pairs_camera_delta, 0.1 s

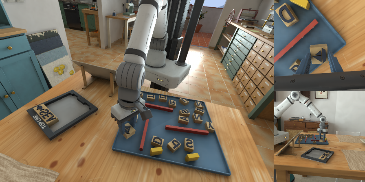R -36 138 492, -8 81 58, -75 34 -57, 41. Base. Camera 460, 8 -80 -59

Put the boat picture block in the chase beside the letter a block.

position x=-12 y=-16 z=-11 rotation rx=-0.6 ry=+6.1 rz=+4.5 grip=-10 | base forward=+0 left=+0 turn_left=+0.0
